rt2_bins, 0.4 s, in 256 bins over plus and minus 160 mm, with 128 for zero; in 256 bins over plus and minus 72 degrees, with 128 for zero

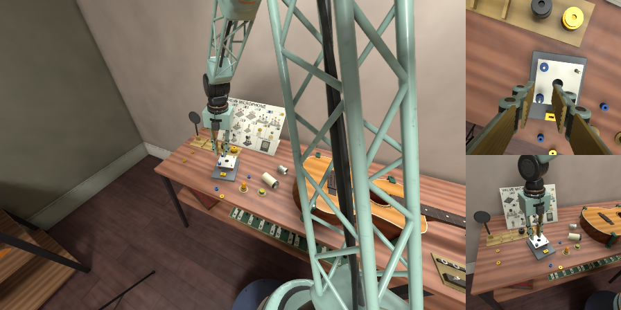R 688 217 119, 1 0 -100, -28 -96 0, 32. Base. Head -5 42. Camera 63 203 653, 74 -6 -67, -8 -100 0

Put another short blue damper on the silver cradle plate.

0 53 143 118 128 128 128 208 128 128 128 128 128
